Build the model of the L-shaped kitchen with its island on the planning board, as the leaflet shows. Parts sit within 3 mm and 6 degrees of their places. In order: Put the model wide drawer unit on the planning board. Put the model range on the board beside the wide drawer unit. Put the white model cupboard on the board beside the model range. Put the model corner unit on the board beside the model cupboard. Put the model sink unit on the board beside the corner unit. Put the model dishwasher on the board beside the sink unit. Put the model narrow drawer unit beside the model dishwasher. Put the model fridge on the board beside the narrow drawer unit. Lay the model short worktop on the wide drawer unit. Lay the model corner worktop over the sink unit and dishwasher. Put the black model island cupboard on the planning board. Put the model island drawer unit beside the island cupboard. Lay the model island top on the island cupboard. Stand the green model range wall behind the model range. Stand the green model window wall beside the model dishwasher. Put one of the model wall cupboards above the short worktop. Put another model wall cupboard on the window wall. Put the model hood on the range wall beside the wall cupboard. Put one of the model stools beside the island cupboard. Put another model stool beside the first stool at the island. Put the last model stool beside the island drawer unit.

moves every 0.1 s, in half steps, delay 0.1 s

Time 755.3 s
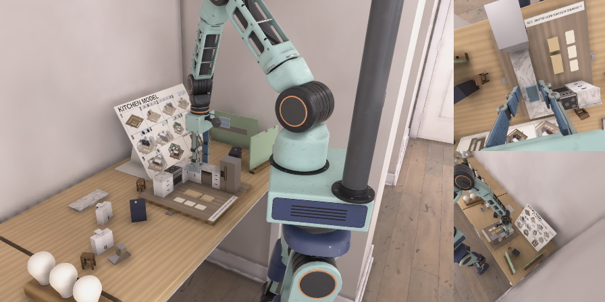C524 R478640541500600499451500413054e500497499

hold
hold
R500484502500502500500
R504466504500506502500
R513448517500518502500
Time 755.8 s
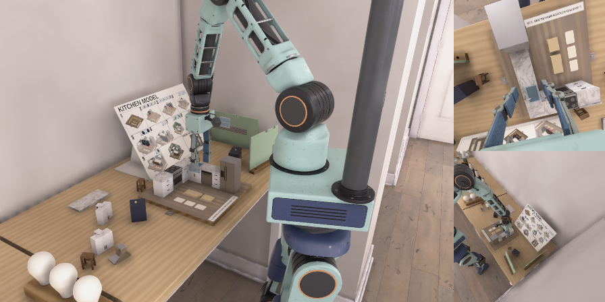C524 R478639542500600499451500413060e501496498

R524442532500534500500
R537448554500552500500
R552466573500566500500
R561488584498572500500
